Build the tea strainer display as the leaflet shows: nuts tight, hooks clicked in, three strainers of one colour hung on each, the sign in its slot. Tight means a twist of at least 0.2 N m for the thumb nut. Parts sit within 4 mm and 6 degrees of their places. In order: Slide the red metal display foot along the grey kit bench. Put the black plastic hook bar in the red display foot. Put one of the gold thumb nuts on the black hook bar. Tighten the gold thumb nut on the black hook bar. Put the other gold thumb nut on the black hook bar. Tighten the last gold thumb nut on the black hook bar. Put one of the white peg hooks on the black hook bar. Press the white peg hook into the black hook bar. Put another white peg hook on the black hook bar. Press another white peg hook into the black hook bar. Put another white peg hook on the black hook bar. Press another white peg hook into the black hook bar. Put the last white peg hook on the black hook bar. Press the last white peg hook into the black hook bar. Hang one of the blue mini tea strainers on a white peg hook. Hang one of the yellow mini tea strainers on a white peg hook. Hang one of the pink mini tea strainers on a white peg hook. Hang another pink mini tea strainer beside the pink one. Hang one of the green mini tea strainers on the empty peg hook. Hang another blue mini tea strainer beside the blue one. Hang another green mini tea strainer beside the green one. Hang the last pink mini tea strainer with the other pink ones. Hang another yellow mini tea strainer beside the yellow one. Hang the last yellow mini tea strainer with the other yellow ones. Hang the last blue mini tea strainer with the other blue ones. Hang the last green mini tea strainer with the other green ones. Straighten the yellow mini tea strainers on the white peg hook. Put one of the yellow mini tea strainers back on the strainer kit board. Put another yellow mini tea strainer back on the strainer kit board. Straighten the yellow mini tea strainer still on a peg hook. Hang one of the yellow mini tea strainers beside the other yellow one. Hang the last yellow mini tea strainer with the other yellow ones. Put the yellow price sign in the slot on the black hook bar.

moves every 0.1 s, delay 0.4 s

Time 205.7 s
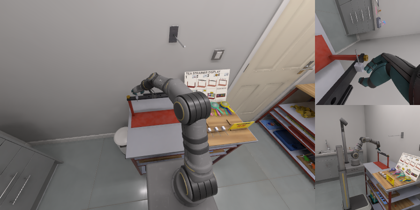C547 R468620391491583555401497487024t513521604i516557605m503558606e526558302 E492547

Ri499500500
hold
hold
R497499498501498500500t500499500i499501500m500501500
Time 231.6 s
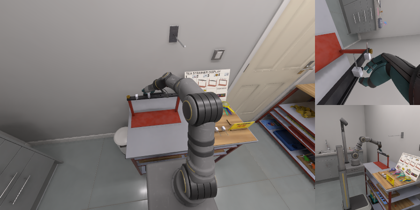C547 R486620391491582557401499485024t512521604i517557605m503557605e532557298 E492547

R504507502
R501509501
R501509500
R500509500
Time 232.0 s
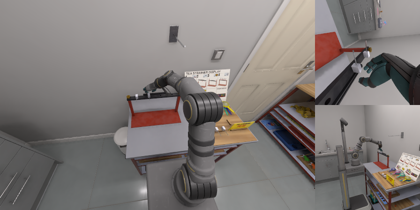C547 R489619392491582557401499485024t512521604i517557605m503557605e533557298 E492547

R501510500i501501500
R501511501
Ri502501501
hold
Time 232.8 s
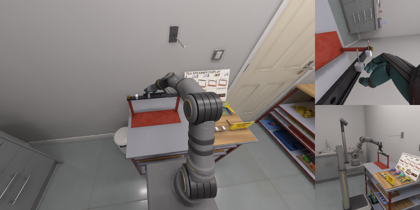C547 R490620393490581557401498486023t512521604i516557604m503557605e533556300 E492547

R500495501499500499500i503502501
Ri503502501
Ri501501500
Ri499499500
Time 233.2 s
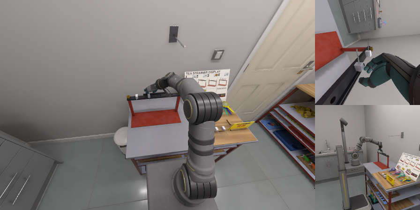C547 R490619393490582557401498486023t512521604i517557605m503557605e533556300 E492547

Ri498499499
hold
Ri499499500
hold
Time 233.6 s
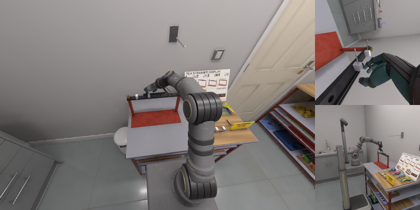C547 R490620393490582556401498486025t512521604i520559606m503557605e533557299 E492547

hold
R501490497t500495500i500504500m500505500
R504480493
R515470486499500500500
R530468480498499500500
R551478475497498500500
R568493472496498500500
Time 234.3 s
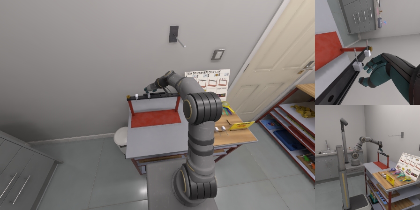C547 R490620393491582556401498486025t512521604i518558606m503558605e533557299 E492547

R580508472495498501500
R584516472495498501500
R585521473496498501500
R585523473
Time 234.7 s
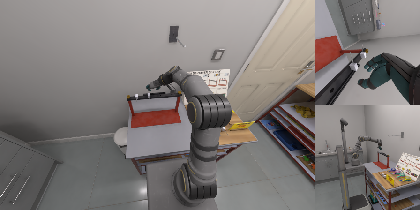C547 R497610387490583555401498485033t512517604i518562606m503562605e535553292 E492547

R585525472498499500500
R584527471
R583528471498500500500
R582530470
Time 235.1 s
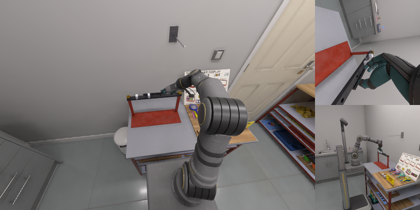C547 R522614378488585551402497483033t512516604i518562606m503562605e540552288 E492547

R581531470500501500500e530512512
R581532469
R580532468502502499500
R579533467502502499500
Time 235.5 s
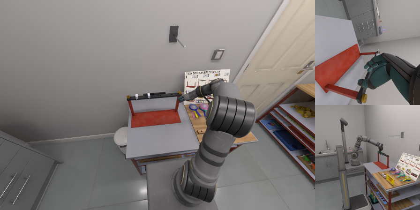C547 R548622369488586550402496482033t512516604i518562606m503562605e546553289 E492547

R577534467503503499500
R576537466503503499500
R573541467504503498500
R568546469504503498500
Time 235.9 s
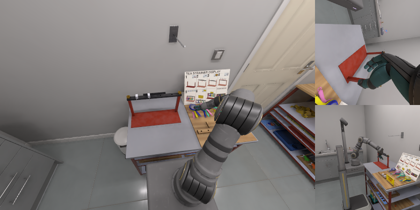C547 R573632360488585550402496483033t512516604i518562606m503562605e555557293 E492547

R552551476504503498500
R534553484
R516547492
R506537497
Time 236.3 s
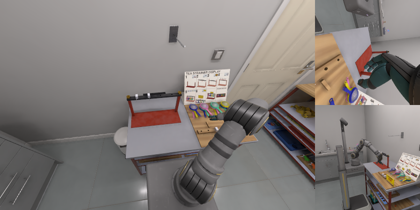C547 R597643349490584554401497486033t512516604i518562606m503562605e568566297 E492547

R502523500500501499500
hold
R500504501
hold
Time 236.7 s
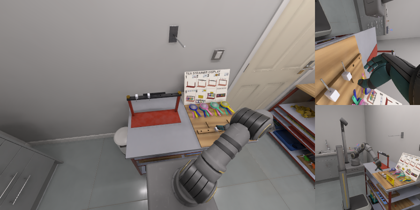C547 R611657343492582557401499489033t512516604i518562606m503562605e578575298 E492547

R499500500
hold
hold
R499505504
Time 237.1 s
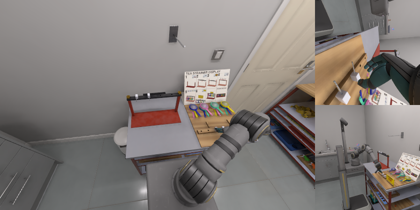C547 R612665343493582557401499489033t512516604i518562606m503562605e581580299 E492547

R498511509500499500500
R498517513
R498520515
R498519513
R498515512
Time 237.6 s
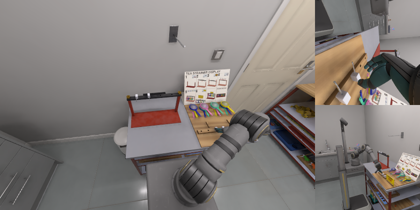C547 R612665343493582557401500489033t512516604i518562606m503562605e581580299 E492547

R498510508
hold
hold
Rt500503500i500497500m500498500
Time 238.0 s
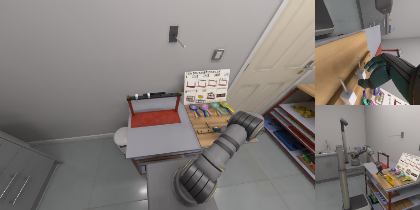C547 R611671347493582557401499488033t512516604i518562606m503562605e582585302 E492547

Rt500505500i500494500m500496500
Rt500505500m500496500
Rt500505500i500494500m500496500
Rt500504500i500494500m500496500
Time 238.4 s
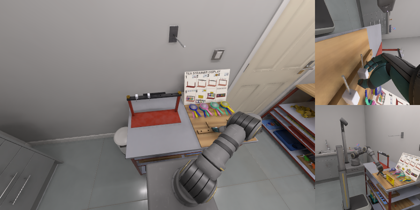C547 R611673349493582557401499488033t512516604i518562606m503562605e582587303 E492547

Rt500504500i500494500m500496500
Rt500504500i500494500m500496500
Rt500504500i500494500m500496500
Rt500499500i500499499m500496500
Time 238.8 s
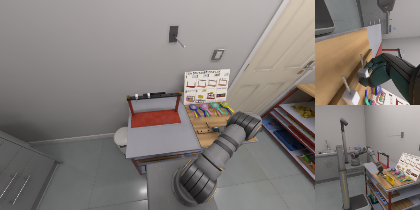C547 R611673349493582557401500488022t512522604i518555606m503558605e582587303 E492547

Rt500499500m500496500
Rm500496500
Rm500495500
Rt501504499i499498500m501500500
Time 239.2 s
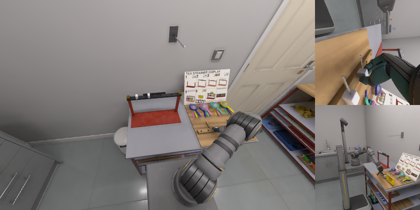C547 R611673349493582557401500488014t512525605i518550606m503553605e582587303 E492547

Rt501510498i499495499m500499499
Rt501515496i499492498m500498498
Rt501514496i500492497m500496498
Rt501514496i500491497m500495498
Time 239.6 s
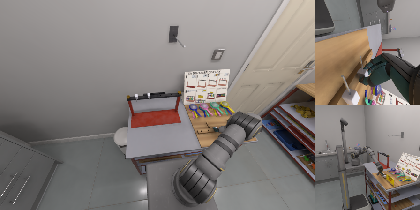C547 R611673349493582557401500488014t512523605i518550605m503549606e582587303 E492547

Rt501513496
Ri499491497
hold
hold
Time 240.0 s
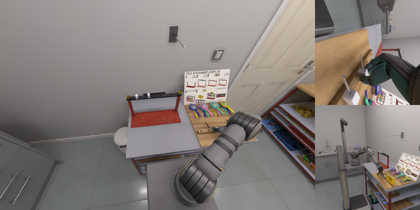C547 R611673349493582557401500488012t513526604i518550605m503551605e582587303 E492547

R500492500
R500484500e498490495
R500471500e495482492
R497462501
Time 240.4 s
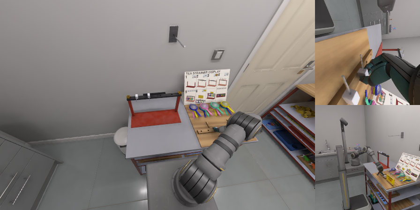C547 R611673349493582557401500488011t512526604i517550605m503550605e582587303 E492547

R487451507500499500500
R474445513500498501500
R456444522
R443446528500498502500
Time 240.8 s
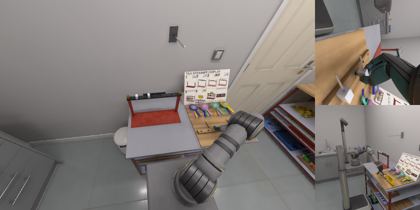C547 R611668349493582557401500488011t512526604i517550605m503550605e582584302 E492547

R433450532501498503500
R429454534
R426457534502498502500
R425458534502498501500
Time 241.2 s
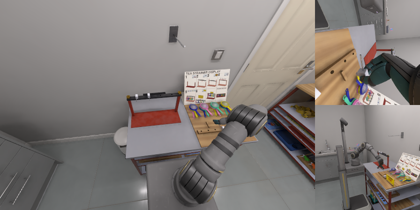C547 R602651353492582557401499487011t512526604i517550605m503550605e575574300 E492547

R424459533503498501500
R423461532504499501500
R422462532505499501500
R421464531505500501500
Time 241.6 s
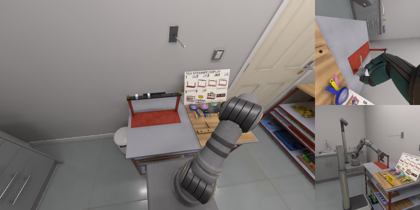C547 R581637364489581558401498485011t512526604i517550605m503550605e562562297 E492547

R420465530505500501500
R420466530506501501500
R419468529506501501500
R419471529507501501500
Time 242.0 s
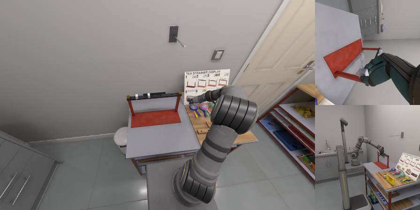C547 R556624374488578561401498484011t512526604i517550605m503550605e551555292 E492547

R421479527507502500500
R427490525507502500500
R446508518t500513496i500490496
R467524512
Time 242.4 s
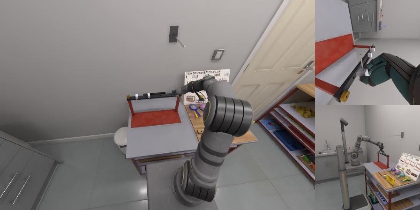C547 R531614384488575565401498484011t512526604i517550605m503550605e543552289 E492547

R486532506502500500500
R496531502
R500521500
R501511500
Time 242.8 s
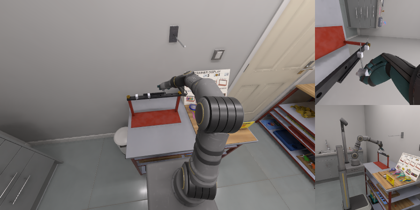C547 R510611391490571570401499486011t512526604i518549605m503550605e538552289 E492547

hold
hold
hold
hold
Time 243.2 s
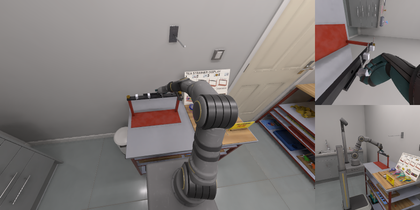C547 R507620392490570571401499486011t512526604i518549605m503550605e538554293 E492547

hold
R501501500500502502500
R501502500500506506500
R501503500500508508500
R501504500
R500504500
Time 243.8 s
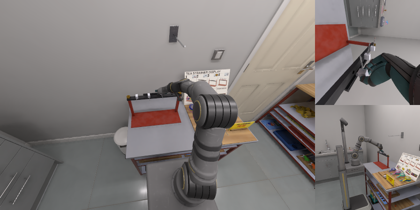C547 R507621392490570571401500486011t512526604i518549605m503550605e538554293 E492547

R500505500
R501505500
R501505500
hold
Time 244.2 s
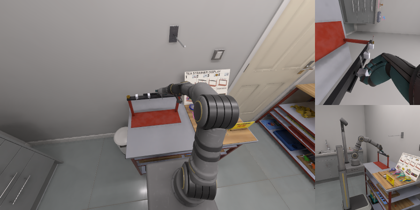C547 R507622392490569572401493493011t512526604i518549605m503550605e538554293 E492547

R501502498
R501501498t502513496i499491497m501495498
R501501497
R501501499497500500500
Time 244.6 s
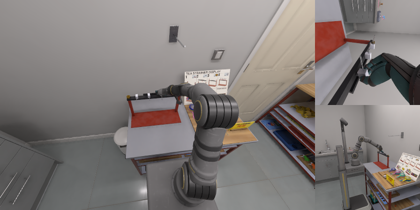C547 R508623392490569572401492493011t512526604i518549605m503550605e539554293 E492547

R500501502492500499500
R500501505487500499500
R499501507484500498500
R499501507485500498500
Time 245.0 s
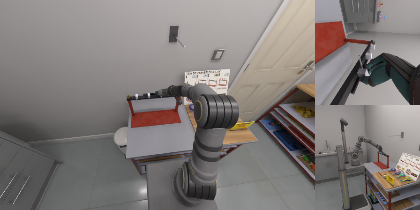C547 R508624391490569572401492493011t512526604i518549605m504550605e539554293 E492547

R500502505488500498500e501507512
R500502503
hold
hold
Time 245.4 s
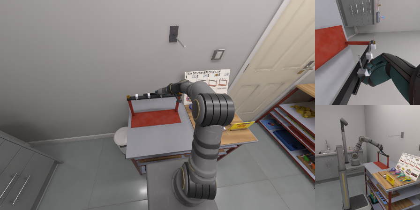C547 R507625392491578562400493494011t512526604i518549605m504550605e538555295 E492547

hold
hold
hold
R501500500500501500500
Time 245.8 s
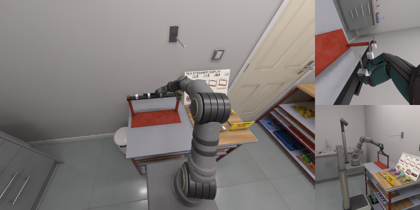C547 R507625393492583556400494494011t512526604i518549605m504550605e538557299 E492547

hold
R501500500500502500500t503513496
Rt502510497i499493497m500496498
Rt501503499i500498499m500499499
Rt500499500i500501500m500501500
Rt500499500i500501500m500501500
Rt500498500i500501500m500502500
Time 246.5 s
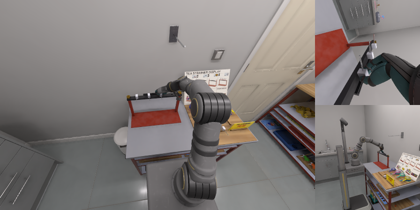C547 R507626393492583556400494495011t512526604i518549605m504550605e538557298 E492547

Rt500497500i500502500m500502500
Rt500495500i500506500m500505500
Rt500497500i500507500m500505500
Ri500505500
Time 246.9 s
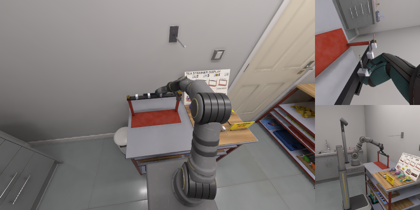C547 R507626393493583556400494496014t512525604i518551605m504552605e538557298 E492547

Rt501500500i500502500
R500498501
R500492501
R500485500
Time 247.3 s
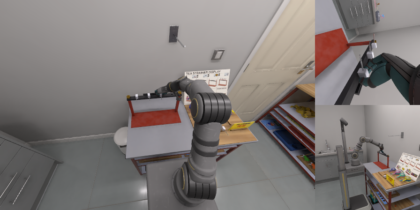C547 R507626393493583556400494496023t512521604i518556605m504556605e538557298 E492547

R500481500
R501482500
R504488502
R508494504
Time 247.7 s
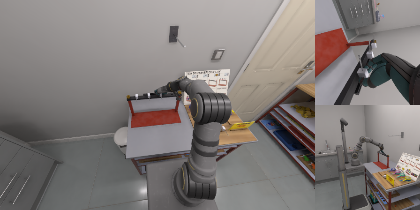C547 R507625393493583556400494496025t513521604i518558605m504558605e538557298 E492547

R512497506
R513500506
R511503505
R506506503
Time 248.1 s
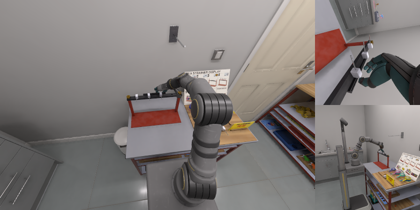C547 R508620393493583556400494496025t513521604i518558605m504558605e538556297 E492547

R503507501
R501509500
R500509500
R500510500
